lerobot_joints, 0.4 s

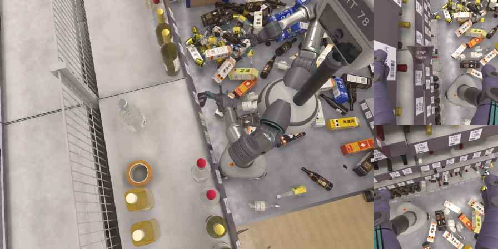R joints 160 67 39 138 92 52 -56, 311 -170 1462, 58 31 -75, 54 -84 8, 83, tips 0 -50 96, 8 49 97, -8 49 97. L joints 169 40 26 138 -68 -19 106, 298 97 1466, 49 -48 -73, -78 -62 -11, 83, tips 0 50 96, 8 -49 97, -8 -49 97. Torso joints 720. Camera 116 572 2560, 19 -24 -95, -86 -51 -4
{"right_j1.pos": 160.4, "right_j2.pos": 67.5, "right_j3.pos": 39.2, "right_j4.pos": 138.2, "right_j5.pos": 91.9, "right_j6.pos": 51.6, "right_j7.pos": -56.4, "right_grip.pos": 100, "right_thumb_x.pos": 0.0, "right_thumb_y.pos": -49.8, "right_thumb_z.pos": 96.1, "right_index_x.pos": 7.6, "right_index_y.pos": 49.0, "right_index_z.pos": 96.9, "right_middle_x.pos": -7.6, "right_middle_y.pos": 49.0, "right_middle_z.pos": 96.9, "left_j1.pos": 168.9, "left_j2.pos": 40.1, "left_j3.pos": 26.0, "left_j4.pos": 138.2, "left_j5.pos": -68.1, "left_j6.pos": -19.0, "left_j7.pos": 105.9, "left_grip.pos": 100, "left_thumb_x.pos": 0.0, "left_thumb_y.pos": 50.0, "left_thumb_z.pos": 96.0, "left_index_x.pos": 7.6, "left_index_y.pos": -49.4, "left_index_z.pos": 96.7, "left_middle_x.pos": -7.6, "left_middle_y.pos": -49.4, "left_middle_z.pos": 96.7, "t1.pos": 720.4}

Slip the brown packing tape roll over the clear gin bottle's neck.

{"right_j1.pos": 160.0, "right_j2.pos": 67.8, "right_j3.pos": 38.5, "right_j4.pos": 138.8, "right_j5.pos": 90.5, "right_j6.pos": 51.1, "right_j7.pos": -55.7, "right_grip.pos": 100, "right_thumb_x.pos": 0.0, "right_thumb_y.pos": -49.8, "right_thumb_z.pos": 96.1, "right_index_x.pos": 7.6, "right_index_y.pos": 49.0, "right_index_z.pos": 96.9, "right_middle_x.pos": -7.6, "right_middle_y.pos": 49.0, "right_middle_z.pos": 96.9, "left_j1.pos": 168.8, "left_j2.pos": 39.1, "left_j3.pos": 25.0, "left_j4.pos": 138.7, "left_j5.pos": -69.7, "left_j6.pos": -17.4, "left_j7.pos": 107.3, "left_grip.pos": 100, "left_thumb_x.pos": 0.0, "left_thumb_y.pos": 50.0, "left_thumb_z.pos": 96.0, "left_index_x.pos": 7.6, "left_index_y.pos": -49.4, "left_index_z.pos": 96.7, "left_middle_x.pos": -7.6, "left_middle_y.pos": -49.4, "left_middle_z.pos": 96.7, "t1.pos": 762.4}
